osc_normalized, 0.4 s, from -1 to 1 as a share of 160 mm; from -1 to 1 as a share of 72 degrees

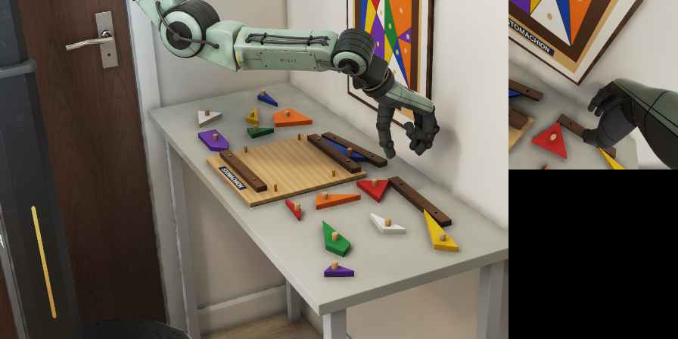R 577 -460 109, 0 1 -100, 99 -12 0, 40, tips 19 26 148, 30 86 150, 8 86 150, -13 48 79. Base. Camera -394 -1739 834, 40 81 -43, 88 -47 -6

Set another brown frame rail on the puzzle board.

[0.022, -0.240, 0.033, 0.002, -0.001, -0.008, 0.30, 0.000, 0.000, 0.000, 0.000, 0.000, 0.000, 0.000, 0.000, 0.000, 0.000, 0.000, 0.000, 0.000, 0.000, 0.000]
